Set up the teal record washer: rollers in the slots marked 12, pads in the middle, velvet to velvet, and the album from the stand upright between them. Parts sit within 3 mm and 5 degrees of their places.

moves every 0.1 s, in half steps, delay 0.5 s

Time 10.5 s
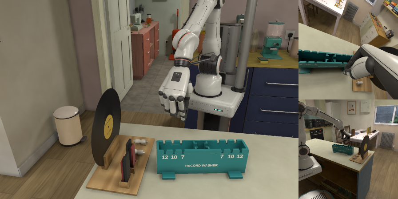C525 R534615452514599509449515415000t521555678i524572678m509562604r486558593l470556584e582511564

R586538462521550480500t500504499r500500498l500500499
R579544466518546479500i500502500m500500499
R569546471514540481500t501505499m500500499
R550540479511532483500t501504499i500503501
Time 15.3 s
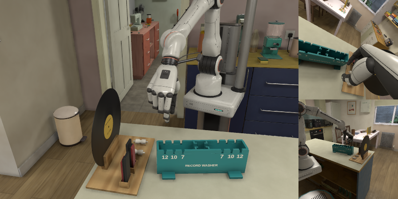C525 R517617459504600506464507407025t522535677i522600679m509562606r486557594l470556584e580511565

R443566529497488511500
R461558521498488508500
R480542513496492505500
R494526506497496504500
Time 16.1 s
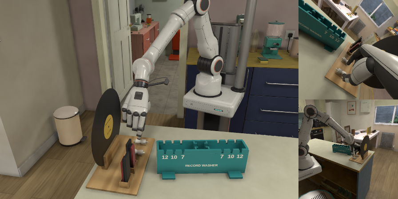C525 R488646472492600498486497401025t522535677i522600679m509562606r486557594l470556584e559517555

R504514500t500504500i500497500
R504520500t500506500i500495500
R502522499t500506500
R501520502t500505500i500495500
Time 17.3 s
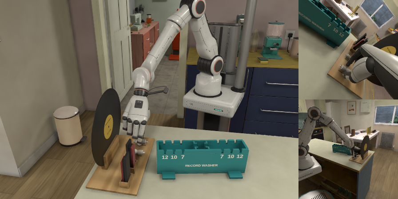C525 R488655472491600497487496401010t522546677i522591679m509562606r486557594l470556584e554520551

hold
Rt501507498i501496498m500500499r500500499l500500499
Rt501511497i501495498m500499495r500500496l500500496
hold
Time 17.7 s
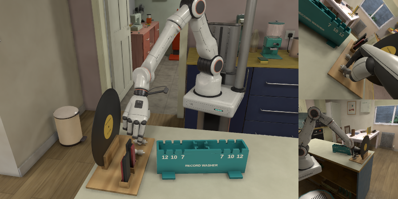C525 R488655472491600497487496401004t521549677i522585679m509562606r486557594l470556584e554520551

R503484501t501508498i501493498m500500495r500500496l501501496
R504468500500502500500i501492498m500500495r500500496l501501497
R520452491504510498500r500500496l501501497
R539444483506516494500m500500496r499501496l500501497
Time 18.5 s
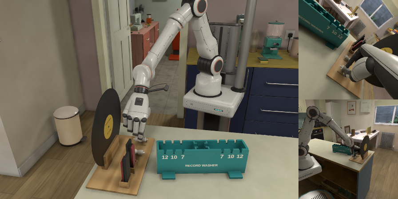C525 R489651472492600498485496401000t521551677i523581678m509562598r486557587l470557578e556519552

R579440466505518488500m500501497
R578442467506522490500t501506499i501495499m500501499r499502500l501500500
R576448468508524489500m500500502r499500502l501499502
R576452468509526488500
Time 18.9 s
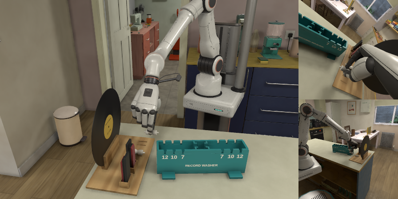C525 R503637466498600503473502404000t521552676i523580678m509562593r486558582l469558574e568514557

R575460470509530488500i501494498m500499503r500499502l501499502
R578462468512536489500
R582470467516542487500
R588482461519548485500
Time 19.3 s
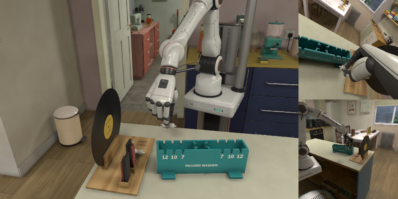C525 R520624458506600506459508409000t521552676i523580679m509563590r486560581l469559573e577511562

R594494460521554484500m500500501r500500501l500500501
R594512460522554481500
R596524459522554479500
R593538461522552477500
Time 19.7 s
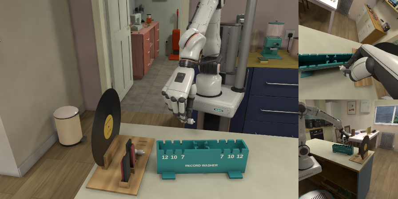C525 R538615451516598511438519424000t521552677i523580679m509562594r486559583l470558576e582511563

R584544466518546479500
R570544473514540479500
R555542479510534481500
R533532489506522485500
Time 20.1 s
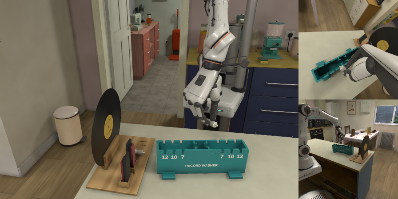C525 R559615441533593515417536458000t521552677i523580679m509562595r486559584l469558576e582513551

R516522496501514490500
R503510501
R499502503
hold
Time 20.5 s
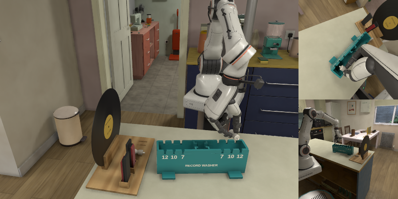C525 R577623434550586512414551492000t521552677i523580679m509562595r486559584l469558577e583520534

hold
hold
hold
R498498505
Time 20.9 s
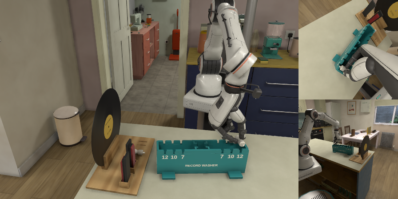C525 R581628432556583508417556501000t521552677i523580679m509562595r486559584l469558577e583523530

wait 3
R496502505502504499500
R494506506504508500500
R494510506504508500500
R496514505504506498500
R497518504
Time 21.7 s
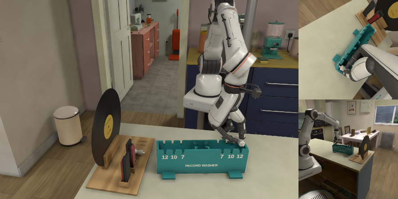C525 R581628432556583508417556501000t521552677i523580679m509562595r486559584l469558577e583523530

R499518503
R499514503
R499512503t501504499i500496499
R499508503t500501500i500499500
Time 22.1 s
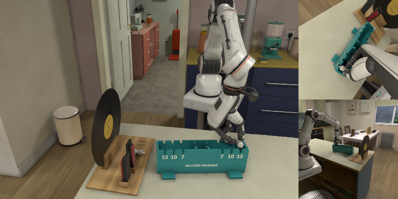C525 R580630433556582508417556507000t521552677i523580679m509562595r486559584l469558577e582523528

Rt500499500i500501500
Rt500499500i500501500
Rt500498500i500502500
Rt500497500i500503500
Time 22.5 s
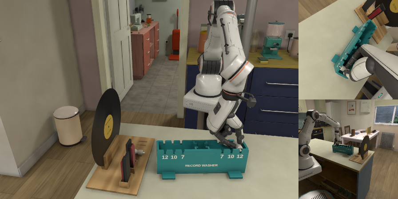C525 R580634433557582508418557507000t521552677i523580679m509562595r486559584l469558577e582525527

Rt500496500i499505500m500500502r500500501l500500501
Rm500498505r500500503l500499502
Rm500498505r500501505l500500504
Rm500499505
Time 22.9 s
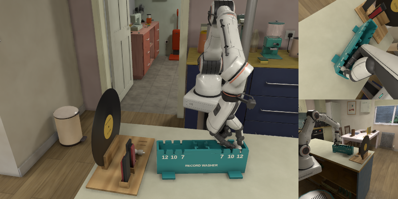C525 R580635433557582508418557507000t521551677i523582679m509562595r486559584l469558577e582525526

Rr500500503l501500502
Ri500500499m500500503r500499502l501500502
Rm499501503r500499502
Rr500499502l500500502
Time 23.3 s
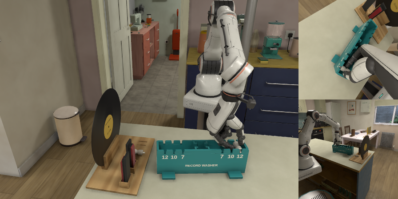C525 R580635433557582508418557507006t521547677i522586679m509561599r486559587l469557578e582525526

Rm500501502r500499502l500499502
R497496504
R490486503r500499501l501499501
R485474501t500497500i499503500l501499501
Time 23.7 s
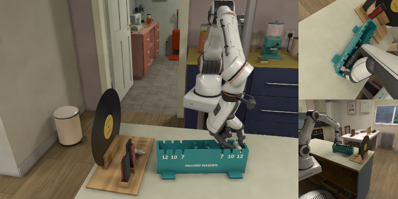C525 R580635433557582508418556507006t521547677i522586678m509561603r486559591l469557582e582525526

R482456505498496501500t500491500i499508500
R480444509498490505500t500490500i499510500
R459442516495478512500
R434448525491466516500
R416454534486460519500
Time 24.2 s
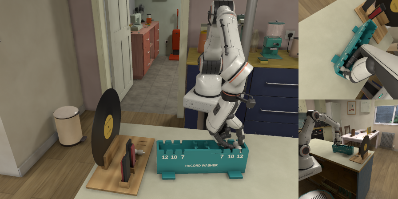C525 R579634433557582508418556507007t521547677i522587678m509562605r486557593l469556584e582525527

R409458538483458519500
R407464539480456518500
R406470540478452519500
R405482543477450517500
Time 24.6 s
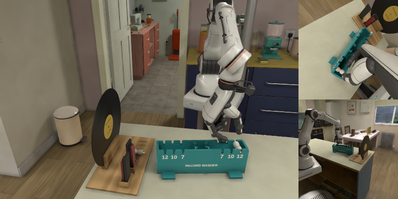C525 R573623434552585511415553499021t521537677i522596678m509562606r486557594l470555585e581522531

R404494541476450515500
R407510535478454514500
R412524530482458512500
R415538524484462513500
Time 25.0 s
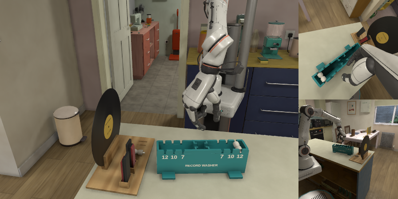C525 R552615442536592514415539465022t521536677i521597678m509562606r486557594l470555585e580515546

R416548517486466512500
R417554511488472511500
R414560509491474512500
R414564506491476512500
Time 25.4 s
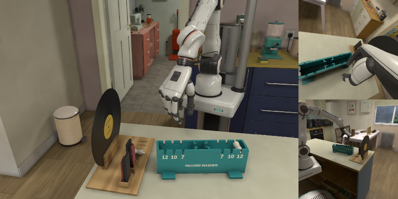C525 R531614450521597510432522430022t521536677i521597678m509562606r486557594l470555585e579512559

R414568501491478512500
R420568500490480510500
R429566500491480509500
R448554501492484507500
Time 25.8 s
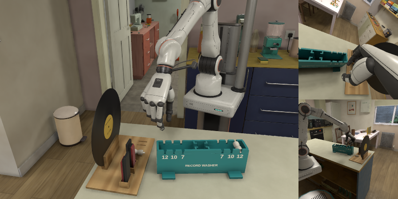C525 R512624453511599505453510413022t521536677i521597678m509562606r486557594l470555585e573513557

R469540501493490504500
R485524501493494504500
R496510500
hold
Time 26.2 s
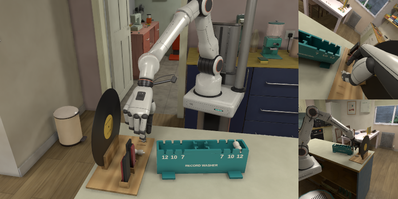C525 R493638454502600501469502405022t521536677i521597678m509562606r486557594l470555585e560519548

hold
hold
hold
R503498501
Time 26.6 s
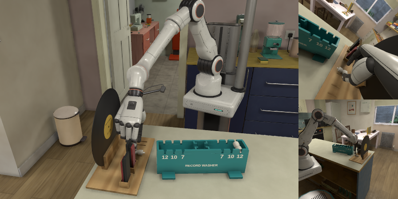C525 R485647454499600497479497402022t521536677i521597678m509562606r486557594l470555585e551524544

R504498500
hold
hold
hold
R503506501
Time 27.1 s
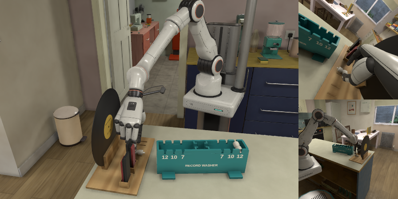C525 R485648454499600496479496402022t521536677i521597678m509562606r486557594l470555585e551524544

R502516499t500504500i500498500
R500522500t500507500i500496500
R500522500500500500500i500496500
R501520502t500505500i500496500
R501516502t500504500i500496500
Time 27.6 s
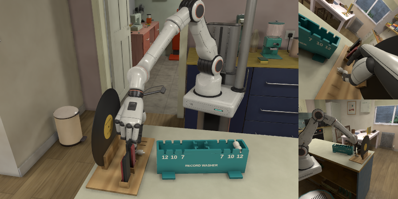C525 R485648453499600496479496402022t521536677i521597678m509562606r486557594l470555585e551524544

R501508502t500505500i500496500
R501502502t500505500i500495500
R501500502t500505500i500495500
Rt500505500i500495500
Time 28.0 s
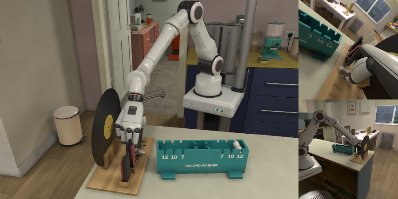C525 R485653453499600496479496402014t521543677i522593678m509562605r486557594l470555585e550525542

Rt500500499i500495500
Rt500499499i501495500
Ri501495500
Rt500506499i500498499m500500499l500500499
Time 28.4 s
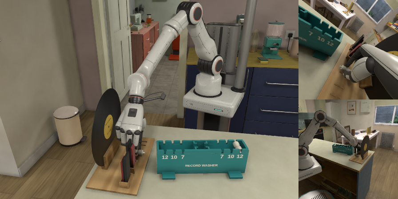C525 R485655453499600496479496402006t521548677i522588678m509562605r486557594l470555585e549526542

Rt501508499i500498499m500500496r500501496l501501497
Rm500499495r500500496l501501496
R501496502t501507498i501496498m500500495r500500496l501501496
R501488502i501495498m500500495r500500496l500500497
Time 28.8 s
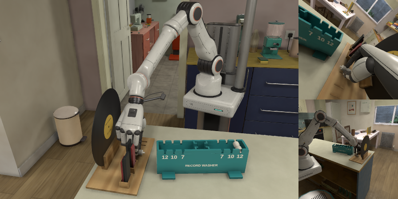C525 R485655453499600496478496402004t521548677i523583679m509562605r486557594l470555585e548526542

R502474499500498500500i501494498m500500496r500500496l500501497
R504458498504486500500m500500496r500501496l500501497
R506446499509472500500t501506499m500500496r500501497l500501497
R514432501512458498500t501507498i501493498m500501496r499501497l500501497
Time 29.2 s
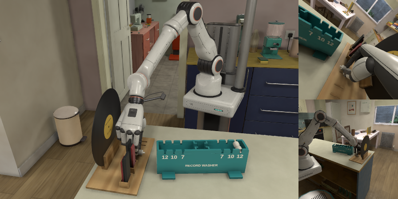C525 R485655453499600496478496402002t521550677i522583678m509561601r486557590l470556581e549526542

R522422499513450499500t501508498m500501496r499501497l500501497
R527420495517446502500t501510498i501492498m500501497r500501497
R533430489520444503500t501510497i501490497m500501497r500502498l500501498
R534440484520444503500t501510497r500502498
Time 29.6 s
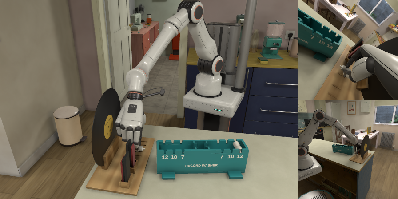C525 R486649453499600498486498401001t522550676i523583678m509562596r486558585l470557577e550525543

R537450480519444506500
R538456477518444508500r499501499
R538466474519446510500
R540474473518446513500
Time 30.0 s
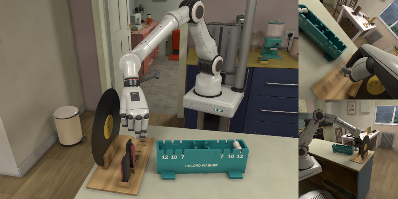C525 R490633452496600508523509403001t522551677i523583678m510563591r486559581l469559574e551525543

R544480472517446514500
R545490471514446517500
R547500470512446518500
R548514471511448519500
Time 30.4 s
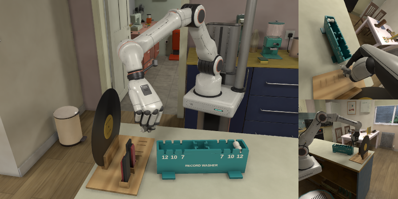C525 R497622448484597518560524424001t522551676i522583678m510564590r485561580l469559573e551528535

R547526470509448520500
R539536476506454519500
R528536485503464514500
R516528496500474509500
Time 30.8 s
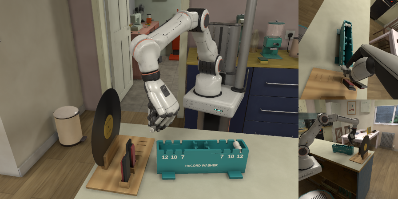C525 R505619441464592518581540457001t522551676i522583678m510564590r485561580l468559573e554533526

R507518501500484504500
hold
R501500502500498500500
hold
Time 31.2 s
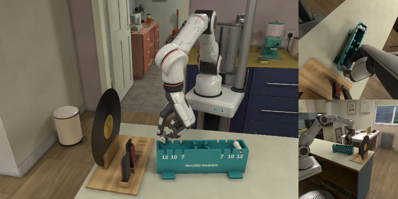C525 R513625434446584507584554491001t522551676i522583678m510564590r485561580l468559573e561534521

R499498503
hold
hold
R497498504
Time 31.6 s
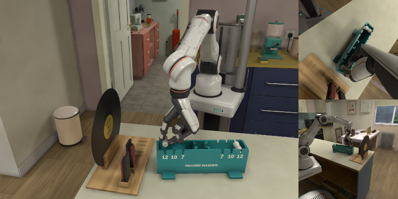C525 R515628433443582501582557500001t522551676i522583678m510564590r485561580l468559573e564534520

hold
hold
R499498503
hold
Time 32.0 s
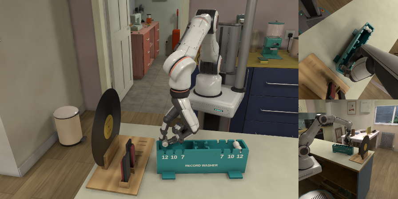C525 R515628433443582501582557500001t522551676i522583678m510564590r485561580l468559573e564534520

hold
R501504502497502499500
R501510502
R499512503
R499514503497500499500
R499516503
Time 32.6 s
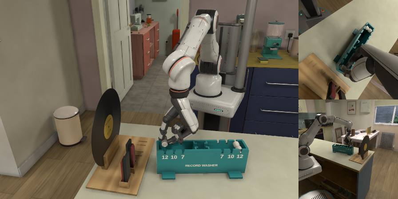C525 R514628433443582501582557500001t522551676i522583678m510564590r485561580l468559573e564534520

R501514502
R501514502
R501510502t500507498i501492498m500500499
R499506503t500502499i500497499m500500499
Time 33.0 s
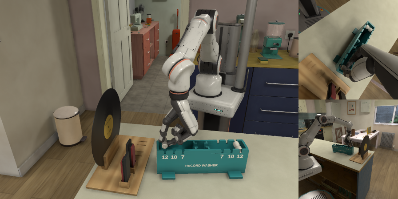C525 R514631433444583501582556498001t522551676i522583678m510564590r485561580l468559573e563534520

Rt500499500i500501500m500500501
Rt500499500i500501500m500500501
Rt500498500i500501500
Rt501497500i500501499
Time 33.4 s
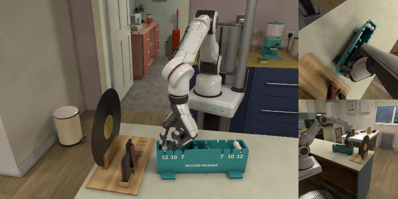C525 R514634433444583500583556498001t522551676i522583678m510564590r485561580l468559573e563534520

hold
Rt500496501
Rt500496501i499501500
hold
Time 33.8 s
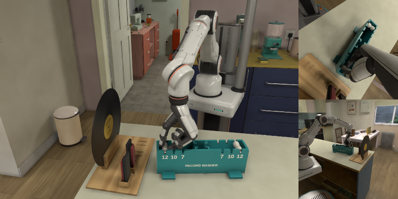C525 R514635433444583500583556498003t521551676i522585678m510564590r485561580l468559573e563534520

Rt500495501i500500501r501500500l499500500
hold
Ri500499500
R499496503t500494501
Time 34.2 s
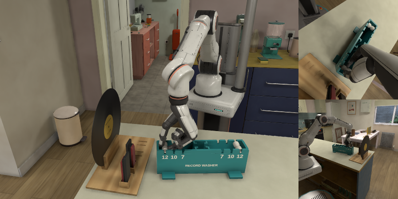C525 R514635433444583500583556498004t522550676i522586678m510564590r485561580l468559573e563534520

R505488502r499500500l501500500
R511476503500502500500t500491502i500502500r499500501l501500501
R510458501499506498500t500490501i499508500m500497505r500498506l502498505
R502444499499514494500t500489500i499514500m499499505r500498505l502497507
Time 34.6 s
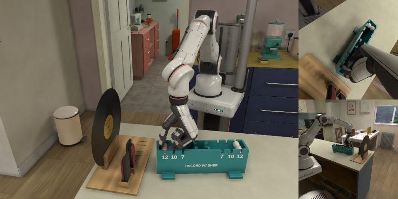C525 R515635433444583500583556498005t522550676i522587679m510564590r486561580l467559573e563534520

R489440492498532488500t500490499i500514500m499499510r500496506l501499504
R478446489496548484500i500509500r500497505l500500502
R469450485495554482500m500501505r500498505l500500502
R465454483493554483500m500500503
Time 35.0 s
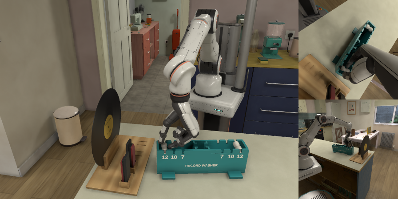C525 R516632433444583501583556497012t522542677i522587678m510564590r486560581l468559573e564533520

R456456478489556483500m500500503r500500503l501500502
R451460477487556484500m500500503r500501502l501500502
R443466474485556485500m500500502r500501502l501500502
R438472470484556488500l500500502
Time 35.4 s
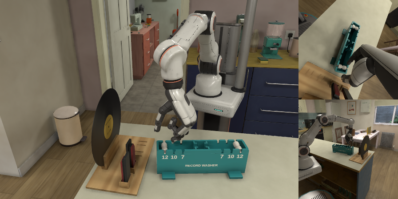C525 R514620431453588512583548473030t522531676i522603678m509562601r486556589l469557579e561535520

R432482467484556491500m500500501r500501501l500499502
R429494466480556493500
R433508469479556495500l501499501
R438518470477558496500
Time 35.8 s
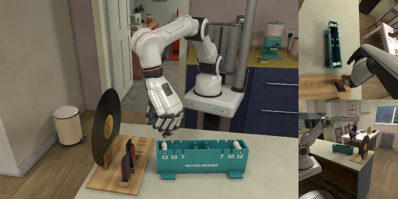C525 R505611426472594521569535436031t522531676i522603678m509562604r486556593l469557582e553541518

R450530475478556498500
R457538480479554503500
R467538486482548505500
R476536490484542504500
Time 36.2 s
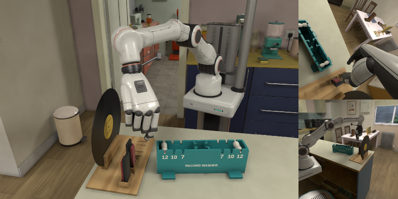C525 R491608419489598518537521409031t522531676i522603678m509562605r486557594l469556584e544548517

R488528495487530505500
R496520500491518505500
hold
hold
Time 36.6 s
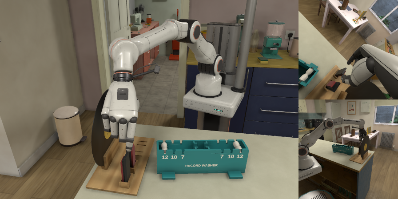C525 R481616413496600508497508400031t522531676i522603678m509562605r486557594l470556584e544544521

hold
hold
hold
R503500501
